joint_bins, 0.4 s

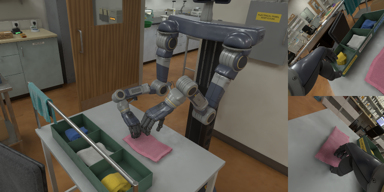R joints 7 10 2 79 41 -95 -97, 397 -131 18, 0 9 -100, 2 100 9, 41, tips 15 19 125, 21 75 126, 4 75 125, -13 76 122, -27 77 109. L joints -15 27 13 106 10 -93 -20, 517 115 244, 8 -4 -100, -90 42 -9, 43, tips 15 -18 124, 21 -76 125, 4 -76 125, -12 -76 122, -27 -78 109. Torso joints 677. Base. Camera 1069 623 794, -62 -63 -46, -73 68 4

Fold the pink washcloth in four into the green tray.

128 129 128 125 128 130 127 102 128 130 128 128 126 128 128 126 128 128 126 128 128 126 128 128 128 128 127 128 128 128 114 128 128 128 128 128 128 128 128 128 128 128 128 128 128 128 128 128 128 128
